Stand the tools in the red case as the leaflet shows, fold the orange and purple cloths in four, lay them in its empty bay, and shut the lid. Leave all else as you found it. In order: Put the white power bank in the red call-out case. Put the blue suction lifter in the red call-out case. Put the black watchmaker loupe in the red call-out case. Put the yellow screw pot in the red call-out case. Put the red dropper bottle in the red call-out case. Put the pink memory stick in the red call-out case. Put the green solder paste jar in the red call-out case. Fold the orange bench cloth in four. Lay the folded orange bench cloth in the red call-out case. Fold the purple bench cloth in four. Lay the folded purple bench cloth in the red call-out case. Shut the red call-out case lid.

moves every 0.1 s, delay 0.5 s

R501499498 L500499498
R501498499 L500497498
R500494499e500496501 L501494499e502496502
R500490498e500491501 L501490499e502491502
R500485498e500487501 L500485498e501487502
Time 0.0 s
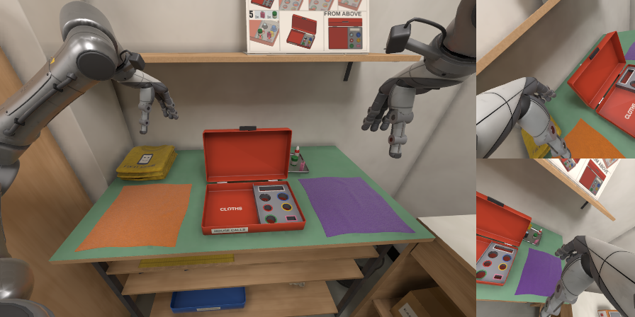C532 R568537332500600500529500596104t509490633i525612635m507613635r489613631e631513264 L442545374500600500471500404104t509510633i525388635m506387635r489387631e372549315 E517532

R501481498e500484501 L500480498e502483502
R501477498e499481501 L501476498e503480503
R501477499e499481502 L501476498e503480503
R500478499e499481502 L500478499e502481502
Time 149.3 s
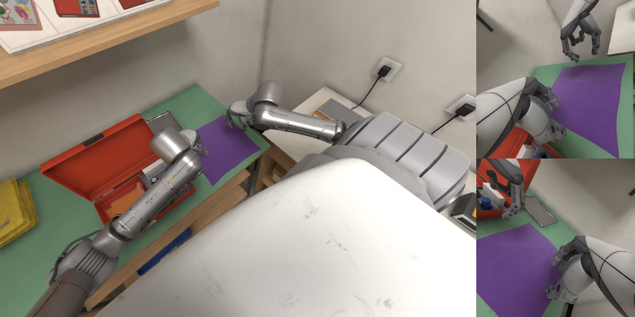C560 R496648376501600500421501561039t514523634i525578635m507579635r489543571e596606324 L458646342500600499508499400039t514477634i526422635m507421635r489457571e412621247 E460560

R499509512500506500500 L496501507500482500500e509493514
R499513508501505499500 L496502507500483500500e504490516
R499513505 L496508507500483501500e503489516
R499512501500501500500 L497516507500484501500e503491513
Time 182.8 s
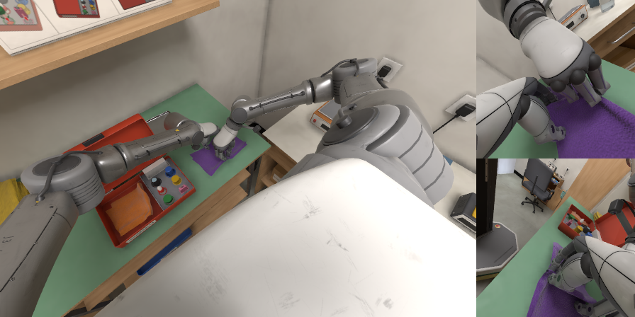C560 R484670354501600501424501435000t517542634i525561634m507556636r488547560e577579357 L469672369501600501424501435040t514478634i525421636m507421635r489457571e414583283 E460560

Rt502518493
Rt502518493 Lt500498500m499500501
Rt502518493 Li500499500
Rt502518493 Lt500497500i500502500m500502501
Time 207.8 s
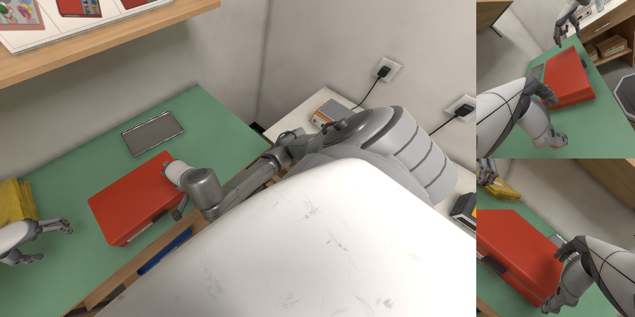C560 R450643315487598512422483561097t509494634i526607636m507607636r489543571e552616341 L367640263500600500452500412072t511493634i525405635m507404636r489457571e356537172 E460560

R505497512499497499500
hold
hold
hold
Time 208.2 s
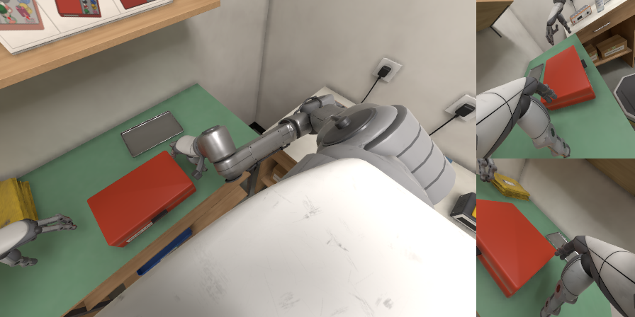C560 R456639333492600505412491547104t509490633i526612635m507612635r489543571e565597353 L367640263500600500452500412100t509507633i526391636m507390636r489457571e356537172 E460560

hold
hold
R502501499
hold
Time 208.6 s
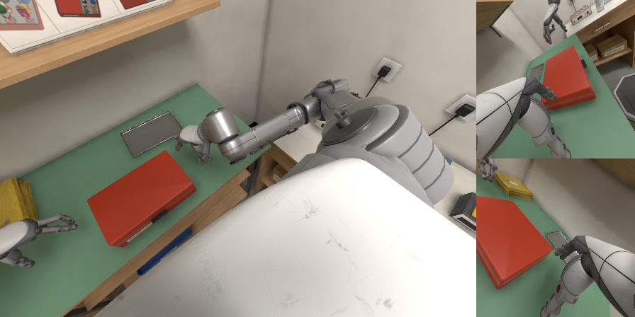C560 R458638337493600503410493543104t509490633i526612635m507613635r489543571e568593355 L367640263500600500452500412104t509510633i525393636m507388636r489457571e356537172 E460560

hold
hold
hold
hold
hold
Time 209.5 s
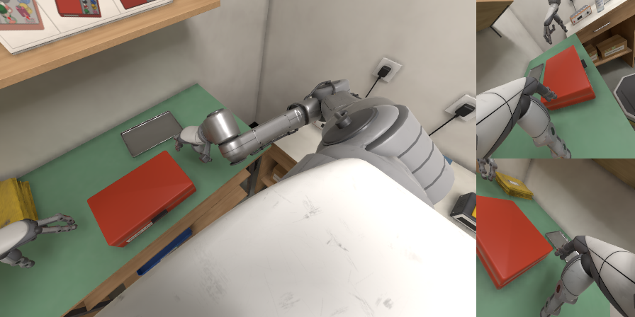C560 R458639337493600503410493544104t509490633i526612635m507613635r489543571e568594354 L367640263500600500452500412104t509510633i525393636m507388636r489457571e356537172 E460560

hold
hold
hold
hold
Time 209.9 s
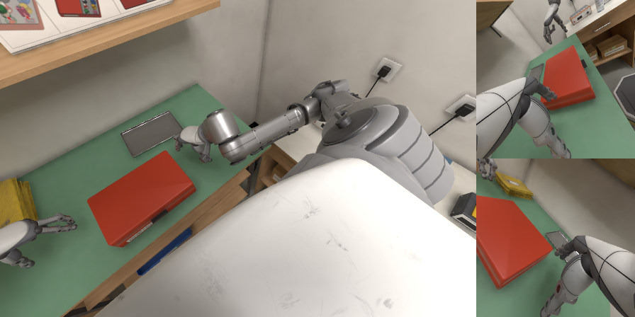C560 R458639337493600503410493544104t509490633i526612635m507613635r489543571e568594354 L367640263500600500452500412104t509510633i525393636m507388636r489457571e356537172 E460560

done
